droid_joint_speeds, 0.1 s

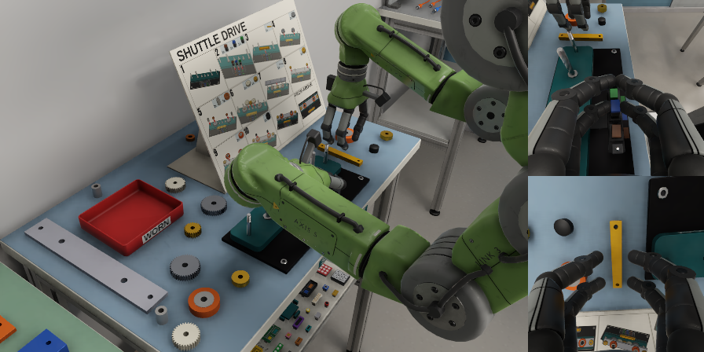R joints 10 -24 54 77 50 -135 -46, 426 -258 933, 0 -1 -100, 6 100 -1, 27, tips 18 -22 146, 18 22 146, -18 21 146, -18 -22 146. L joints -8 -29 40 83 91 -109 41, 354 -52 955, -7 -82 -56, -100 8 1, 0, tips 18 6 146, 18 -7 146, -18 -12 147, -18 12 146. Torso joints 827. Base. Camera 35 637 1530, 45 -67 -59, -82 -57 2

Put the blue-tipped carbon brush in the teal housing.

[0.00, 0.00, 0.00, 0.00, 0.00, 0.00, 0.00, 0.78, 0.000, 0.000, 0.000, 0.000, 0.000, 0.000, 0.000, 0.000, 0.000, 0.000, 0.000, 0.000, 0.01, 0.06, -0.10, -0.09, -0.04, 0.09, -0.15, 1.00, 0.000, 0.000, 0.000, 0.000, 0.000, 0.000, 0.000, 0.000, 0.000, 0.000, 0.000, 0.000, 0.000, 0.000, 0.000, 0.00]
